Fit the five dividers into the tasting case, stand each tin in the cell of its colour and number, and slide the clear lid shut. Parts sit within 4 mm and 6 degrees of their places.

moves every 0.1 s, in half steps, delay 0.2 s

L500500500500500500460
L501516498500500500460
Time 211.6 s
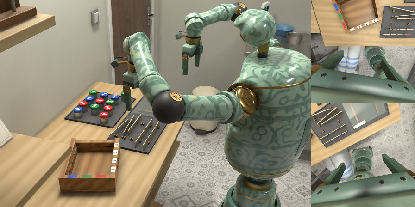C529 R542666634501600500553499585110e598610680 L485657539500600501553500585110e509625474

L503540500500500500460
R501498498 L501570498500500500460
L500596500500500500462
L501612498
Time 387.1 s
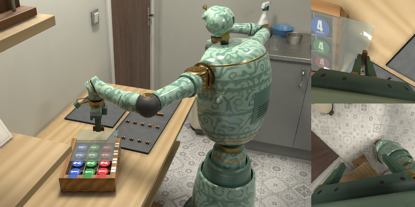C529 R591709765500600500572500430110e663663770 L436724596499600501499499600012e493667552

L503502427498498499500e525506479
L502502442
L502500454
L503500466
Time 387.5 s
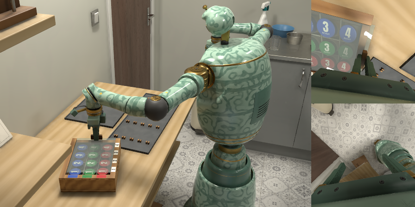C529 R591709765500600500572500430110e663663770 L435724579499600501499499600012e501667546

L501500483
hold
hold
hold
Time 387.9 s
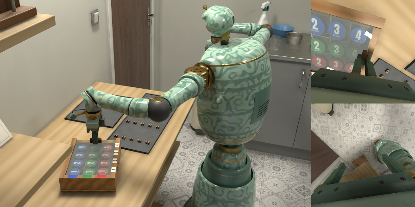C529 R591709765500600500572500430110e663663770 L436724574499600501499499600011e503667545

hold
hold
L501500496498500499519
hold
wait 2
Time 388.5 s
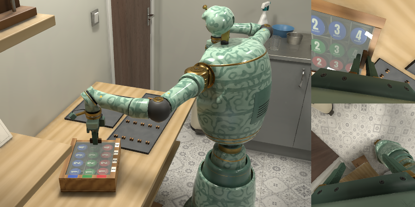C529 R591709765500600500572500430110e663663770 L436724573499600500499500600029e503667544

L500494503
L499470504502500501500
L501442508
L508420515
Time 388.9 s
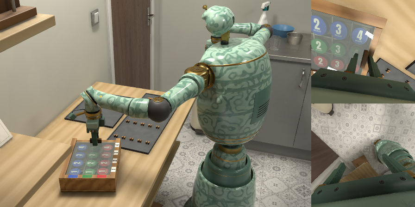C529 R591709765500600500572500430110e663663770 L436723573499600500499500600030e503667544

L518414528
L539438556e496500502
L560468584498500499500
L568486596
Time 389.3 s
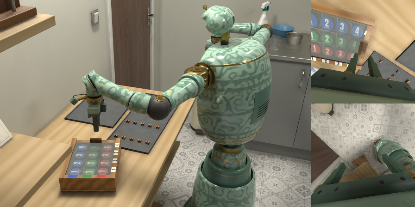C529 R591709765500600500572500430110e663663770 L439706578499600501499499600030e503665545

L570492597
L568492596
L565492591
L552494569500500497500
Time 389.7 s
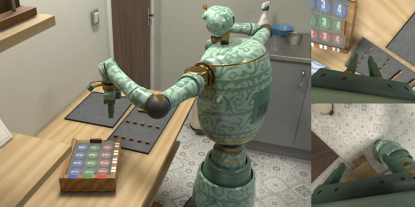C529 R591709765500600500572500430110e663663770 L454703599499600500499500600030e502665545

L535496545
L518498523
L506500508
hold
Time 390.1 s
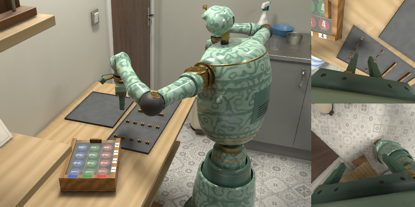C529 R591709765500600500572500430110e663663770 L463702612500600499499501600030e497664549

hold
hold
hold
hold
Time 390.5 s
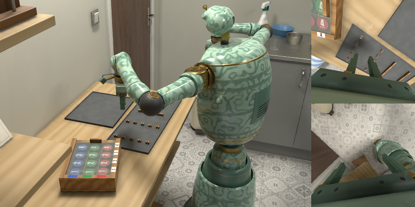C529 R591709765500600500572500430110e663663770 L464702612500600500499500600030e496664549

hold
hold
hold
hold
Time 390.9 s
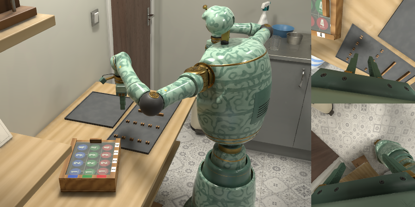C529 R591709765500600500572500430110e663663770 L464702612500600500499500600030e496664549

done
